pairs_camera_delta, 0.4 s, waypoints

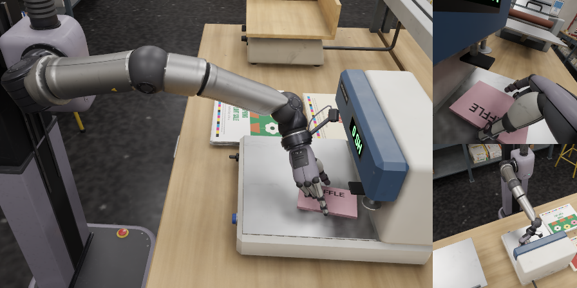R 227 109 842, 52 75 41, -23 59 -78, 54, tips 15 -7 105, 13 83 106, 5 37 52, -9 37 47. Camera 683, 0 -79 -62

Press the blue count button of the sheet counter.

position x=-68 y=-20 z=-9 rotation rx=-0.3 ry=-5.2 rz=-5.9 grip=+6 thumb thumb_x=-2 thumb_y=-3 thumb_z=-1 index index_x=+0 index_y=+5 index_z=-1 middle middle_x=+0 middle_y=-1 middle_z=+7 ring ring_x=+0 ring_y=-2 ring_z=+7
